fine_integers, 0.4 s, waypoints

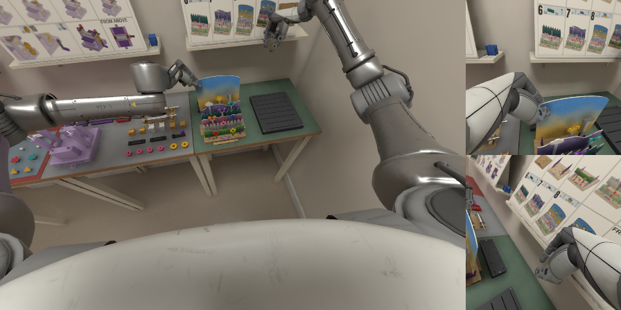R 815 -233 293, 9 23 -97, 77 61 21, 4, tips 16 36 134, 17 65 135, 7 47 80, -11 43 71. L 703 71 216, 21 -59 -78, -97 -20 -11, 0, tips 18 -45 133, 18 -56 135, 7 -48 68, -11 -46 60. Base. Camera 124 -8 620, 50 -5 -86, -11 -99 0
81504,-23313,29292,-13317,-28022,-3810,387,1619,3614,13400,1730,6539,13497,714,4703,8024,-1068,4317,7113,70323,7141,21615,20472,-17319,8255,0,1774,-4527,13337,1817,-5617,13530,684,-4848,6807,-1120,-4649,6029,0,0,0

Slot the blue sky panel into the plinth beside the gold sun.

81517,-23302,29284,-13315,-28015,-3820,385,1628,3600,13361,1723,6535,13494,710,4692,8021,-1070,4316,7122,70047,7072,21016,20488,-17295,8303,0,2225,-8533,10936,2710,-1426,10635,683,-4846,6793,-1117,-4581,6027,0,0,-2
